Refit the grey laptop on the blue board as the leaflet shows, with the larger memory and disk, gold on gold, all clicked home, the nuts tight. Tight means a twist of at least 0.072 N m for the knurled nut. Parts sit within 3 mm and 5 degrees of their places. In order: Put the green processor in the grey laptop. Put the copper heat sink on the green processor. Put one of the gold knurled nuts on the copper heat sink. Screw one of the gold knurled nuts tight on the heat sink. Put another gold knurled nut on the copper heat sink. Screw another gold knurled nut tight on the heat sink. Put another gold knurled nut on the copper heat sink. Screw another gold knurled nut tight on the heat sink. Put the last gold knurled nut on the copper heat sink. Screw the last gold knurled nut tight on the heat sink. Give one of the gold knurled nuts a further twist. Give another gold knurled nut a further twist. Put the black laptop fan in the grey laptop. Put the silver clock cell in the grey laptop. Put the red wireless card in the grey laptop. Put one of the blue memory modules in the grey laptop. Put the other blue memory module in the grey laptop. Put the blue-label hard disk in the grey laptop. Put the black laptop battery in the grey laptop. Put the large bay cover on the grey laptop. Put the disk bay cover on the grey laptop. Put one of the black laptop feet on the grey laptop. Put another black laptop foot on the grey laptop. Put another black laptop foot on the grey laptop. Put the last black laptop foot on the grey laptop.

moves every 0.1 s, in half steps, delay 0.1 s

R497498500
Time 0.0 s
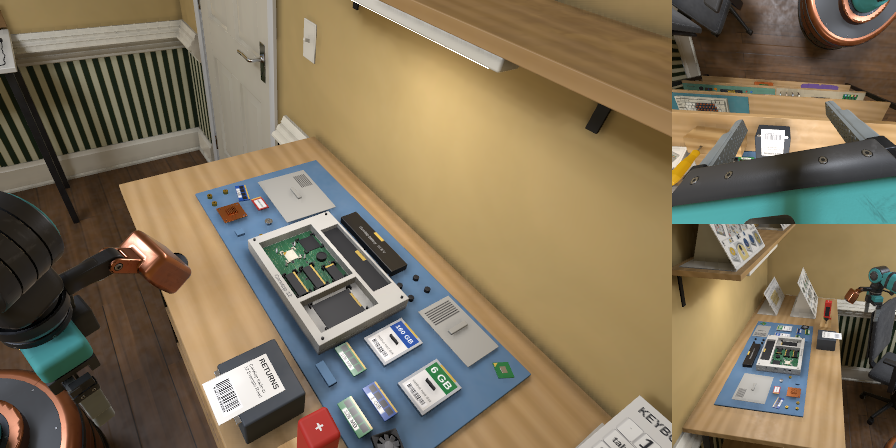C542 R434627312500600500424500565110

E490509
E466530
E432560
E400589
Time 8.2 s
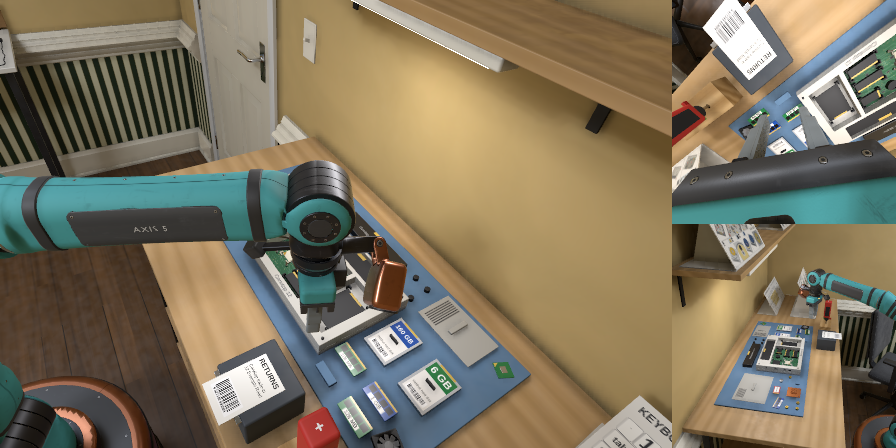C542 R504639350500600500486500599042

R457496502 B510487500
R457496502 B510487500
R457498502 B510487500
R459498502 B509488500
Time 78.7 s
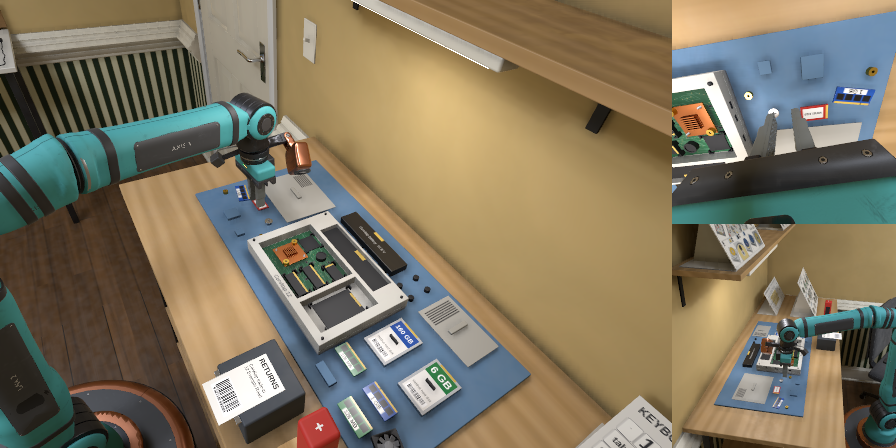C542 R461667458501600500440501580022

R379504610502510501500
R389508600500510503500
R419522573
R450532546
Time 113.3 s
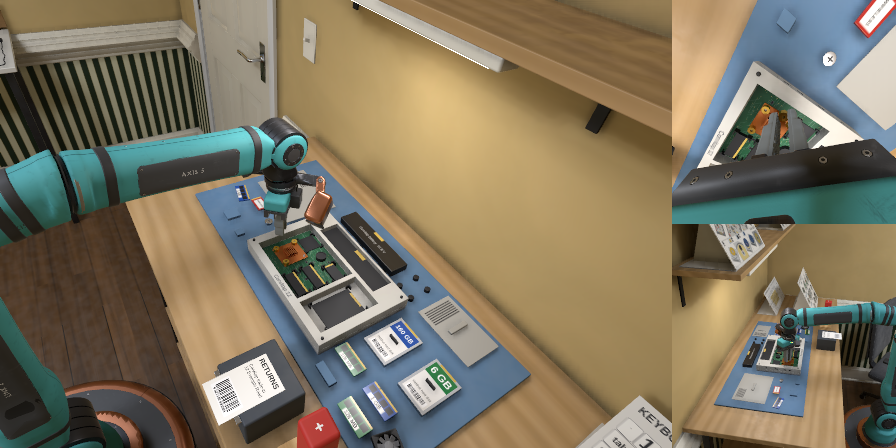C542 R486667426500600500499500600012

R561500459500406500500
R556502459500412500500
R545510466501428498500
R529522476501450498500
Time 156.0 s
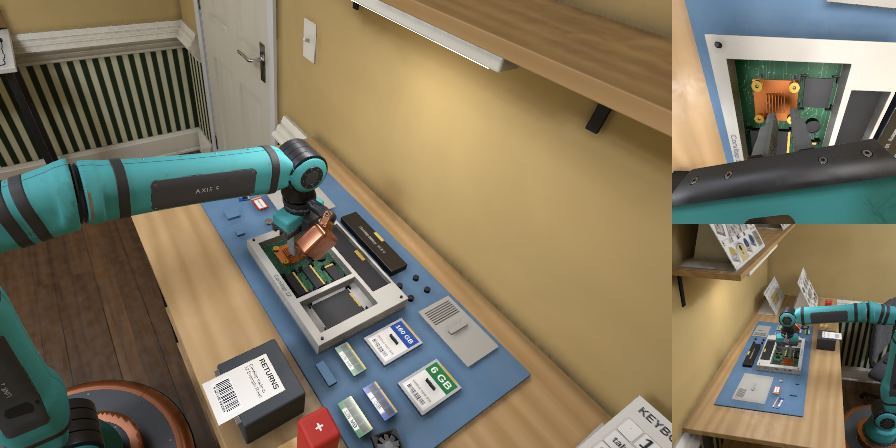C542 R491672419500600500559500581019

R432500515500454500500
R451504511500468500500
R473502505500482500500
hold
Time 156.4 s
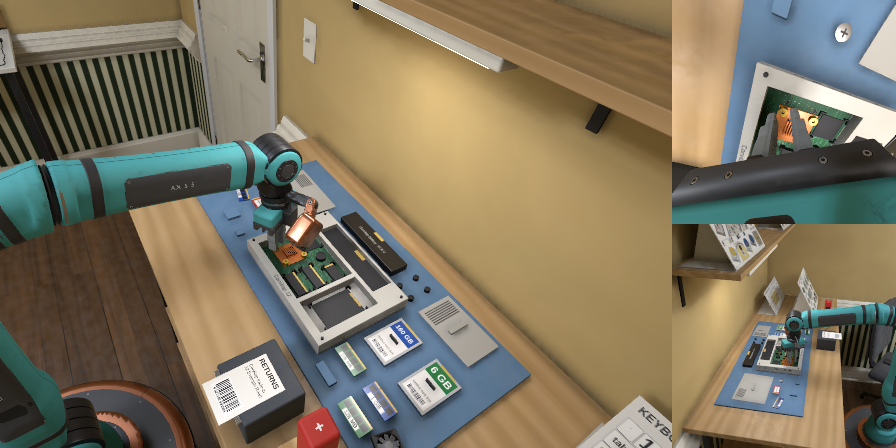C542 R481672421500600499539500592019

hold
hold
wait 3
R497506499
R497514499
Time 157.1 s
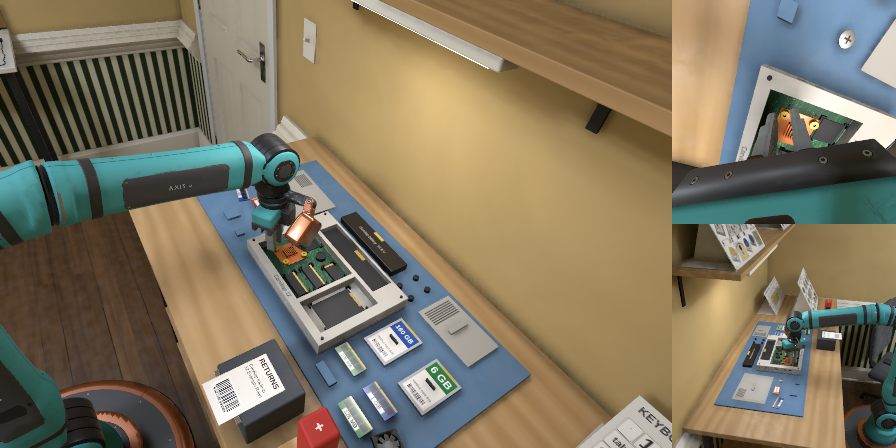C542 R481673421500600500538500592019

R497518499
R498514501
R498508501
hold
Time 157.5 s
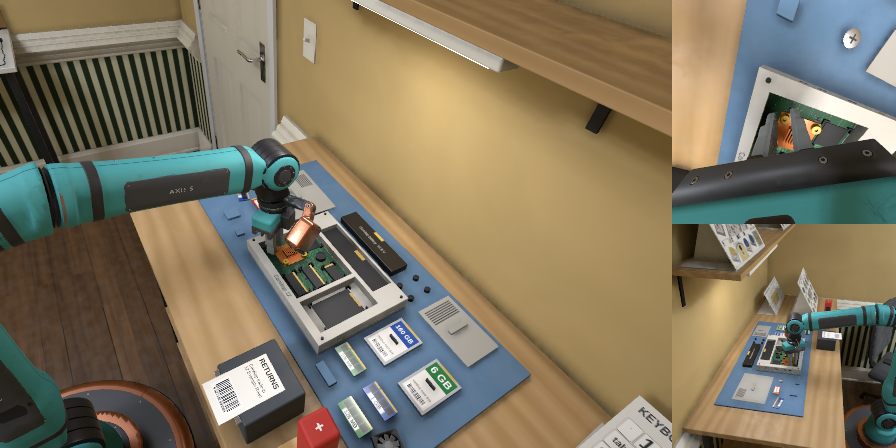C542 R481676421500600500538500592019

hold
R499498498502500499491
hold
hold
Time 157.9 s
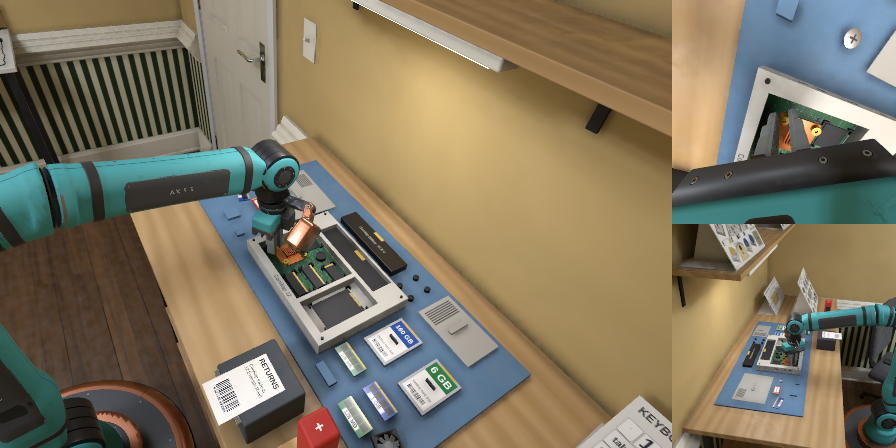C542 R481676421500600500538500592013

hold
R497498499500502500500
R497498499500508500496
R497498499500514500500
R499498498500518500500
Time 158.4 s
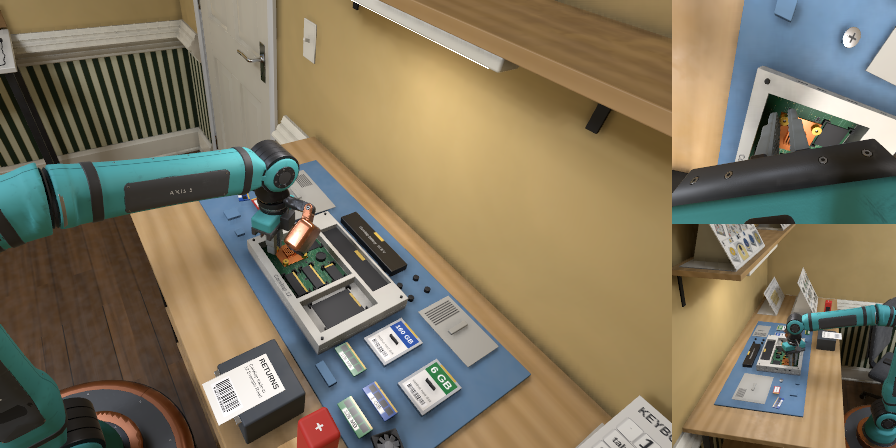C542 R481676421500600500542500591013

R499498498500518500500
R499498498500514500500
hold
hold
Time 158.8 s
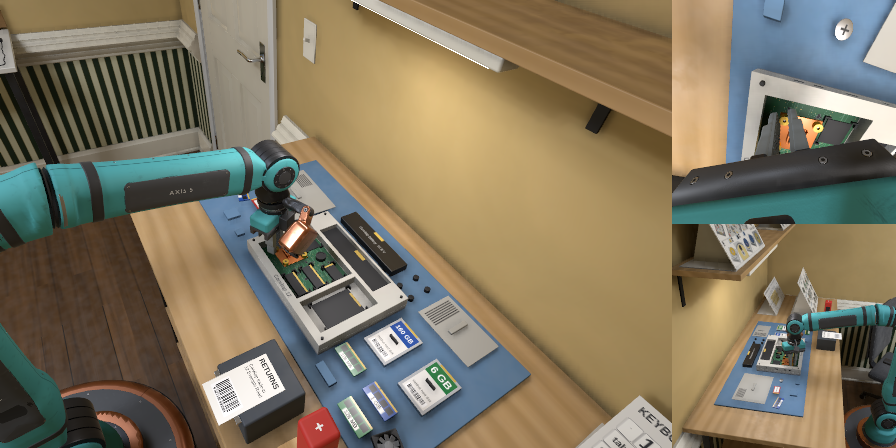C542 R481676421500600500549500587013

hold
R499498498500500500490
hold
hold
hold
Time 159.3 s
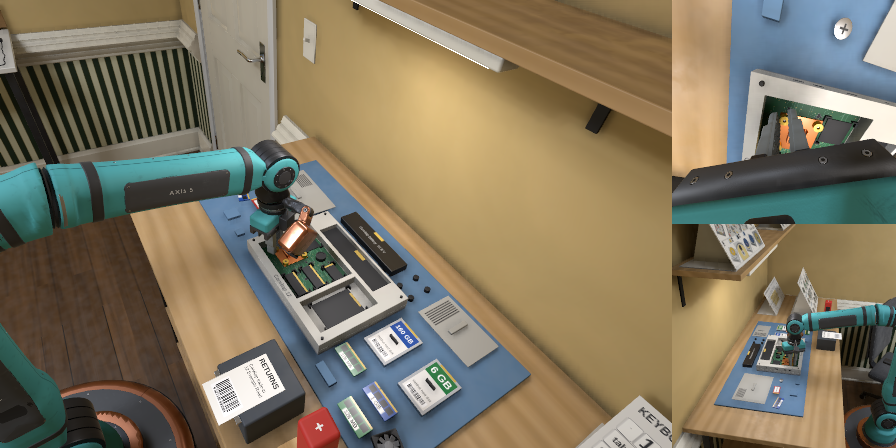C542 R481676421500600501550499587013

hold
R499498498498506501500
R499498498498512501500
R499498498500516500500
R497498499500514500500
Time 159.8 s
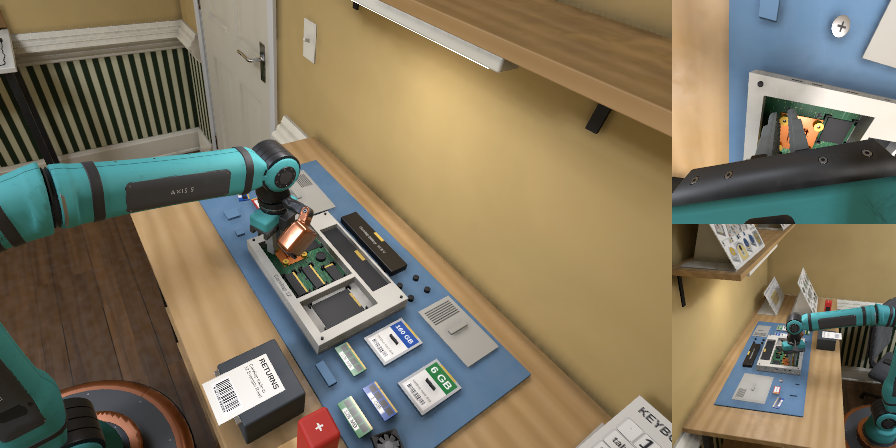C542 R481676421500600500554500584012

R497498499500510500500
hold
hold
hold
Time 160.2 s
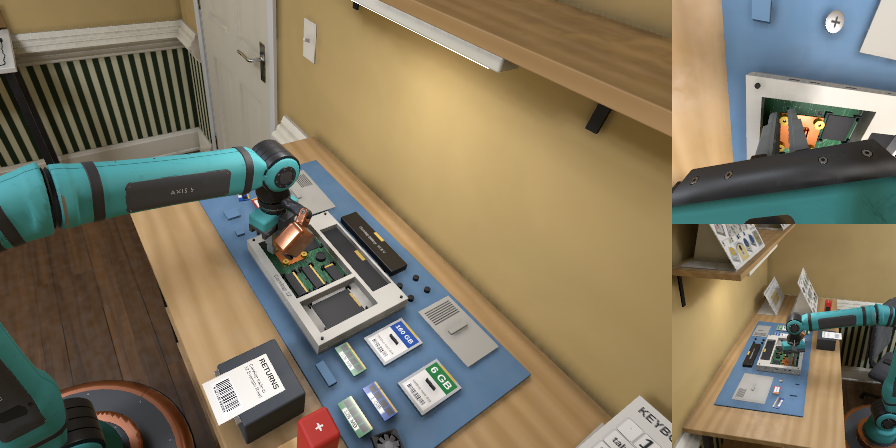C542 R481676421500600500558500581012

R499498498500500500510
R499496498500500500507
hold
hold
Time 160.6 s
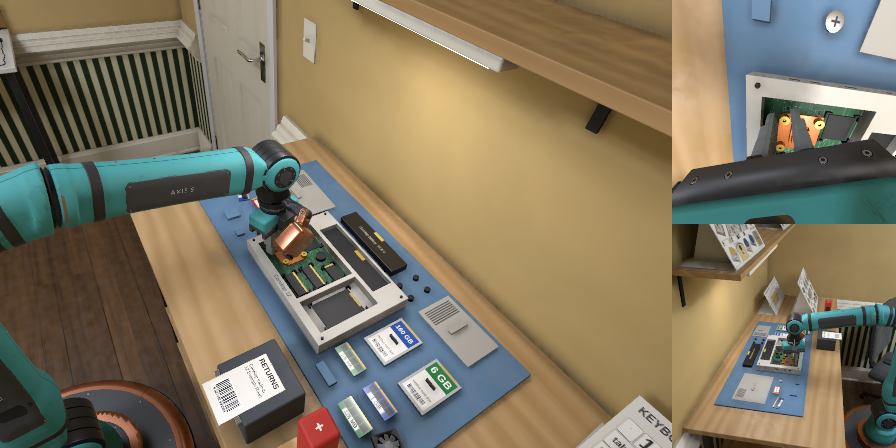C542 R481676421500600500558500581019

R497498500
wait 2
R499486498
R500476500500504500500
R507472503500524500500
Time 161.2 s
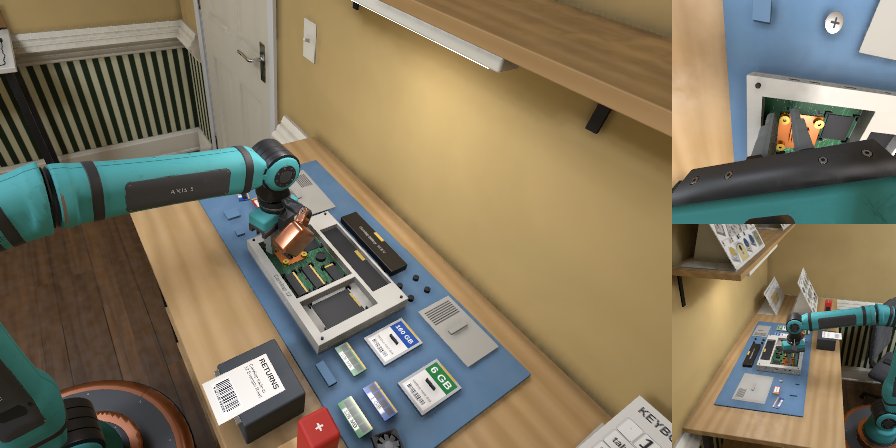C542 R481674421500600500558500581019

R514478510500548500500
R524488514500572500500
R528494518500584500500
R528496519500590500500
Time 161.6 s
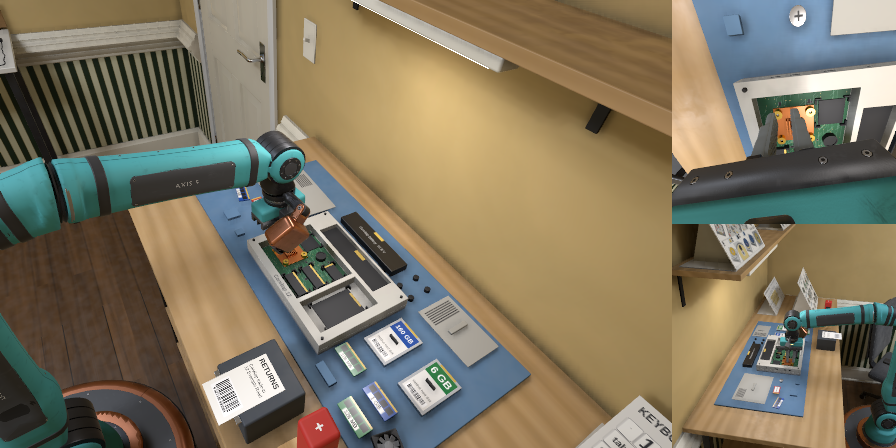C542 R485672424500600500584500554019

R529498518500590500500
R527498517500586500500
R525500516500578500500
R516500513500560500500
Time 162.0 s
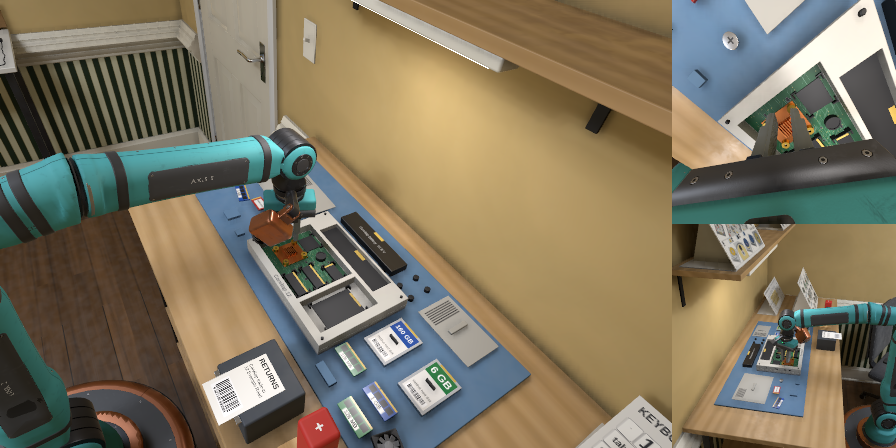C542 R490672427500600500600500503019

R512502508500540500500
R506502504500522500500
hold
hold
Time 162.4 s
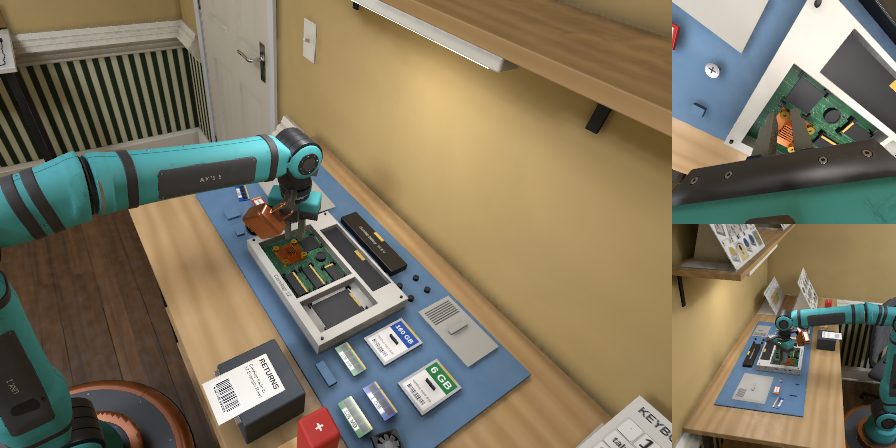C542 R492672428500600500599500484019

hold
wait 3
R498506500
R498516500
R498518500
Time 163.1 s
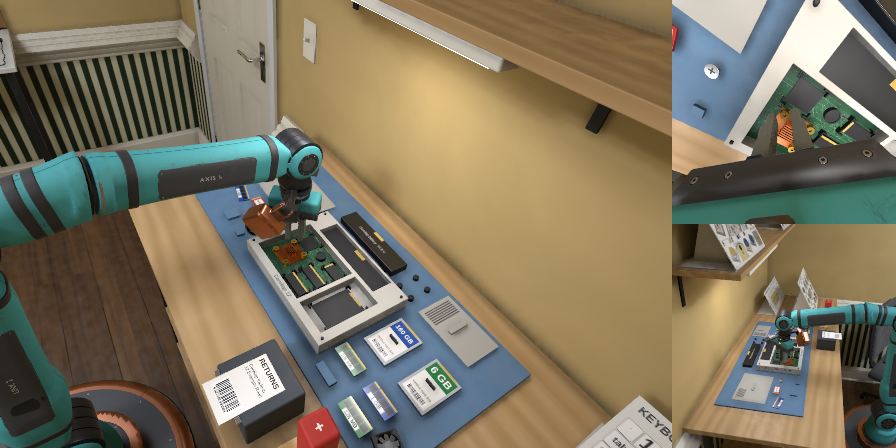C542 R491673428500600500599500484019

R498514500
R498506498
R498502498
hold
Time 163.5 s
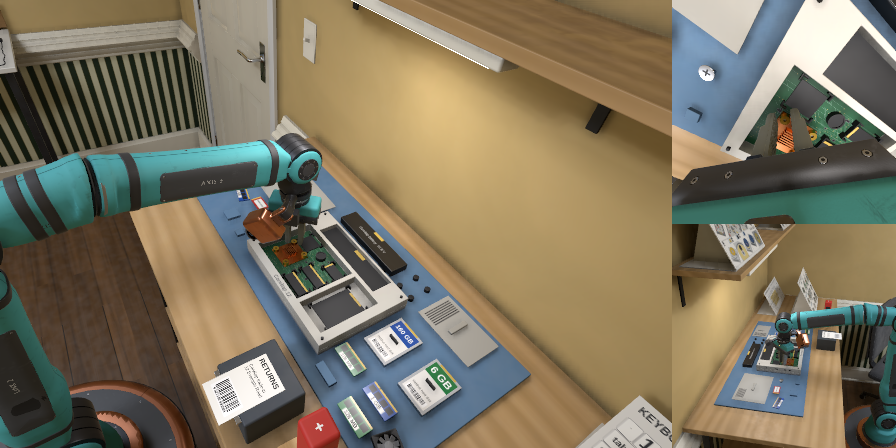C542 R491676428500600500599500484019

R498498498500500500489
hold
hold
hold
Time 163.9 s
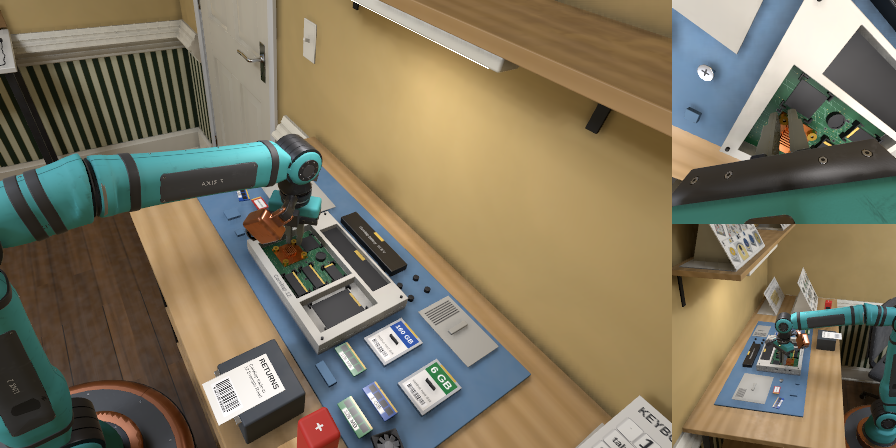C542 R491676428500600500599500484013

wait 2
R498498498500506500500
R498498498500510500500
R498498500500514500500
R498498500500514500490
R498498500500510500500
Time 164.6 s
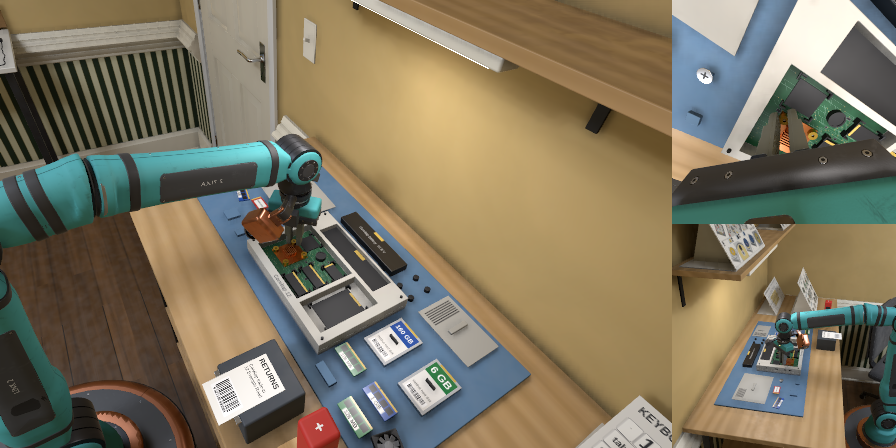C542 R492676428500600500598500478012

hold
hold
hold
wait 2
R498498499500512500500
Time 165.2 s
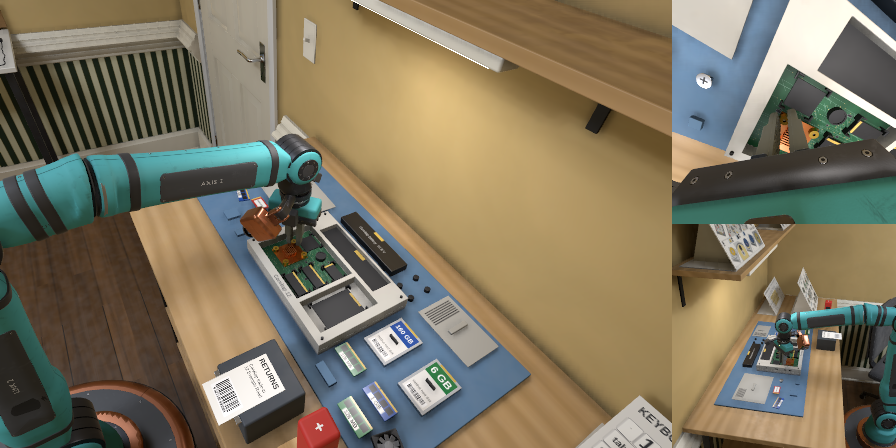C542 R492676428500600500597500475012

R498498499500522500500
R498498499500528500500
R497498499500528500500
R497498499500492500500
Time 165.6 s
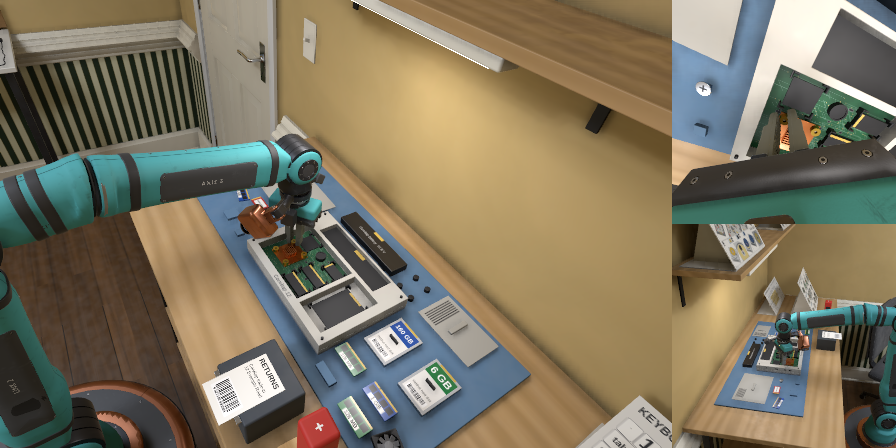C542 R492676428500600500592500462012

hold
hold
hold
hold
